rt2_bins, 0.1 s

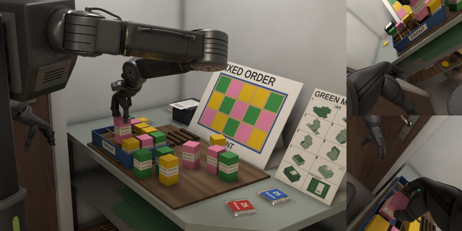R 377 -77 152, -2 -5 -100, 41 91 -5, 37, tips 13 13 105, 20 63 105, 5 63 105, -8 35 50, -18 34 45. L 240 156 53, -8 0 -100, -98 21 8, 81, tips 13 10 103, 18 -89 104, 3 -90 105, -11 -90 102, -24 -88 86. Base. Camera -823 -977 678, 81 48 -33, 51 -86 0

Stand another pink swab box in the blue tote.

0 128 128 120 128 128 128 185 128 128 128 128 128 128 128 128 128 128 128 128 128 128 128 128 128 128 128 128 128 0 128 128 128 128 128 128 128 128 128 128 128 128 128 128 128 128 128 128
